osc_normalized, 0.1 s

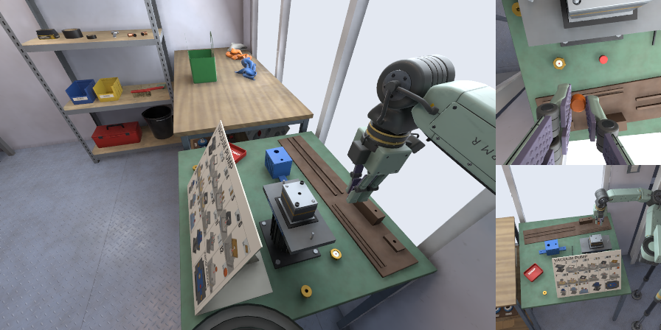R 545 -245 229, 0 -1 -100, 99 13 0, 15. Base. Head 0 42. Camera 240 0 586, 74 0 -67, 0 -100 0

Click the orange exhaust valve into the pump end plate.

[0.008, 0.129, 0.067, 0.011, 0.001, 0.193, 1.00, 0.000, 0.000, 0.000, 0.000, 0.000]
